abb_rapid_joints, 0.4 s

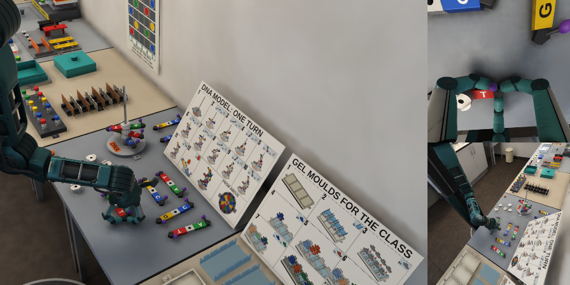R joints 36 -7 92 40 -87 85, 319 -87 -1, 0 0 -100, -56 -83 0, 22, tips 0 -23 137, 10 6 137, -19 11 137. Torso joints 799. Base. Camera -36 -939 1016, 48 63 -61, 83 -56 8
MoveAbsJ [36.1,-7.3,91.6,39.9,-87.0,85.0], vmax, fine, tool0;
g_MoveTo 21.5;
Set_thumb [0.0,-23.2,136.9];
Set_index [10.1,5.8,137.1];
Set_middle [-19.3,11.2,136.7];
Set_torso [799.0];
Set_base [0.0,0.0,0.0];

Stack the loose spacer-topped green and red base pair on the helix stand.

MoveAbsJ [36.1,-7.4,92.3,39.9,-87.4,85.4], vmax, fine, tool0;
g_MoveTo 3.9;
Set_thumb [0.0,-17.1,133.9];
Set_index [6.1,3.8,133.1];
Set_middle [-13.4,7.2,133.7];
Set_base [0.1,0.0,0.0];
